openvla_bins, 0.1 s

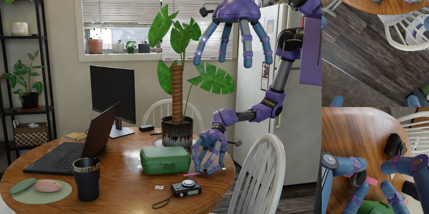R 175 245 1150, -43 72 -55, -82 -56 -9, 39, tips 0 -33 178, 26 0 175, 0 26 175, -32 2 178. L 216 -141 832, 0 97 22, -9 -22 97, 195, tips 0 110 179, 110 0 179, 0 -110 179, -110 0 179. Camera 1299, -1 -98 -22

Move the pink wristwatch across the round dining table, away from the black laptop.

128 130 129 128 128 129 31 128 128 128 128 128 128 128 128 128 128 128 128 128 128 128 128 128 128 255 128 128 128 128 128 128 128 128 128 128 128 128
